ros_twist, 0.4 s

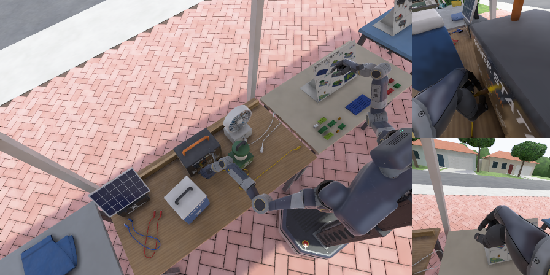R 580 -366 369, 43 40 -80, 87 -43 25, 0, tips 15 35 125, 16 58 125, 6 43 74, -10 40 66, -22 39 60. L 650 550 36, 47 -4 -88, 0 -100 5, 4, tips 18 -33 106, 18 -60 110, 6 -45 63, -10 -43 55, -22 -42 51. Base. Camera 92 682 1426, 47 -17 -87, -53 -84 -13

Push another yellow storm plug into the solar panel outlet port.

right_twist: {linear: {x: 0.000, y: 0.000, z: 0.000}, angular: {x: 0.00, y: 0.00, z: 0.00}}
right_gripper: {position: 0.001}
right_thumb: {thumb_x: 0.000, thumb_y: 0.000, thumb_z: 0.000}
right_index: {index_x: 0.000, index_y: 0.000, index_z: 0.000}
right_middle: {middle_x: 0.000, middle_y: 0.000, middle_z: 0.000}
right_ring: {ring_x: 0.000, ring_y: 0.000, ring_z: 0.000}
right_little: {little_x: 0.000, little_y: 0.000, little_z: 0.000}
left_twist: {linear: {x: 0.000, y: 0.000, z: 0.000}, angular: {x: 0.00, y: 0.00, z: 0.00}}
left_gripper: {position: 0.012}
left_thumb: {thumb_x: 0.000, thumb_y: 0.008, thumb_z: -0.001}
left_index: {index_x: 0.000, index_y: -0.012, index_z: -0.003}
left_middle: {middle_x: 0.000, middle_y: 0.003, middle_z: 0.023}
left_ring: {ring_x: 0.002, ring_y: 0.006, ring_z: 0.011}
left_little: {little_x: 0.002, little_y: 0.006, little_z: 0.010}
cmd_vel: {linear: {x: 0.000, y: 0.000}, angular: {z: 0.000}}
